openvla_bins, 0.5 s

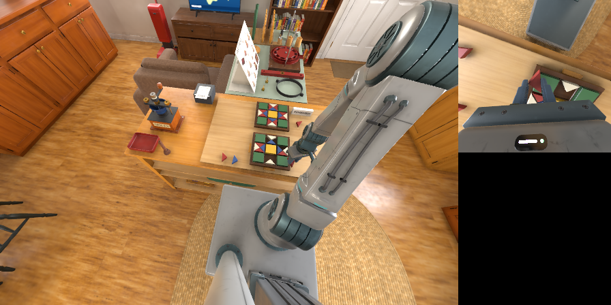R 314 40 748, 0 49 87, -97 22 -12, 26. Base. Camera 757, 0 -48 -88

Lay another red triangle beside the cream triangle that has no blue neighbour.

58 112 145 127 159 185 46 128 128 128
